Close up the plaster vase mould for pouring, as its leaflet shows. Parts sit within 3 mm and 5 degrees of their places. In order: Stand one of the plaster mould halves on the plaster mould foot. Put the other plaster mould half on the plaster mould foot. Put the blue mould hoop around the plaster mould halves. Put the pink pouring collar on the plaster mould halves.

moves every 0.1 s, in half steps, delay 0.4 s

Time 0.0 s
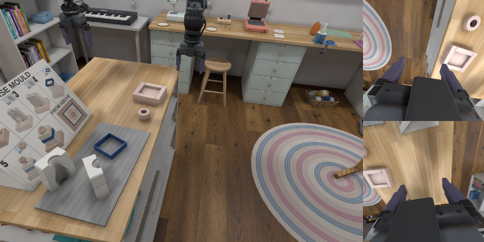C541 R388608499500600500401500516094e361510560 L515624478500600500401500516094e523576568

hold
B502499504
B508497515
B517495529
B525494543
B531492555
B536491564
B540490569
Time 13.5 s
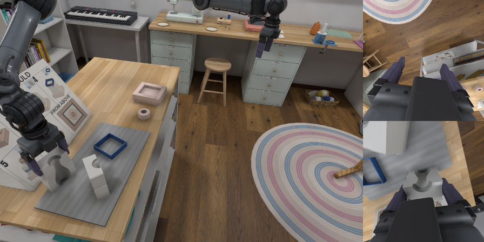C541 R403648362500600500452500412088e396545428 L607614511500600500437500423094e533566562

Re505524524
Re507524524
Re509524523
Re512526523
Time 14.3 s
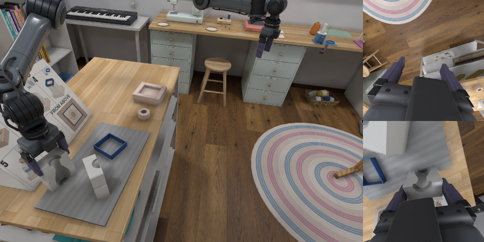C541 R403648362500600500452500412088e398555437 L607614511500600500437500423094e533566562

Re521518519
R502498499
R502492499e511510512
R500480500e508508511
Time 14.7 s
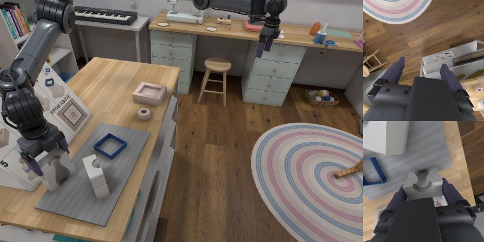C541 R403648362500600500452500412088e402560442 L607614511500600500437500423094e533566562

R502468499e505508511
R505460504
R516462523500506500500
R529470548500512500500
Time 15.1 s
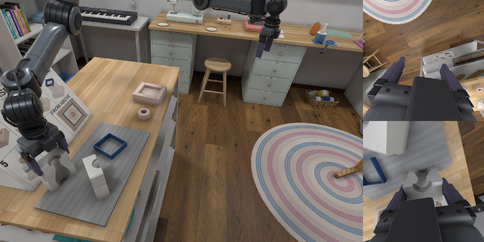C541 R403648362500600500452500412088e405563445 L607614511500600500437500423094e533566562

R546484578500518500500
R559492596500524500500
R565500604502526499500
R563502602502528499500
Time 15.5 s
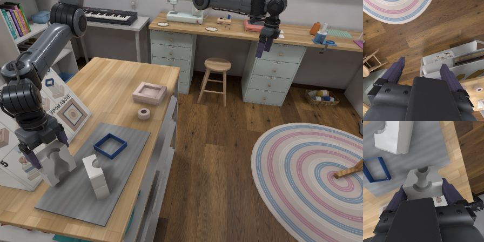C541 R405640364500600500450500413088e407567450 L607614511500600500437500423094e533566562

R565502601500530500500
R566504603500530500500
R566504603500530500500
R565502601500532500500
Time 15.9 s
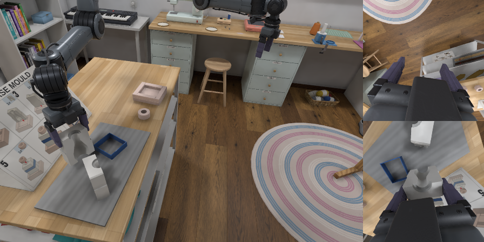C541 R417638384500600500436500423088e417576472 L607614511500600500437500423094e533566562

R564500599502534499500
R561498599502534499500
R559496600500536500500
R556496602500536500500
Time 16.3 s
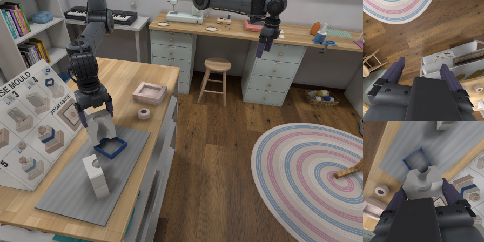C541 R431639407500600499420500440088e419579495 L607614511500600500437500423094e533566562

R553494605502534499500
R550494607502534499500
R546494609500532500500
R542494613500530500500
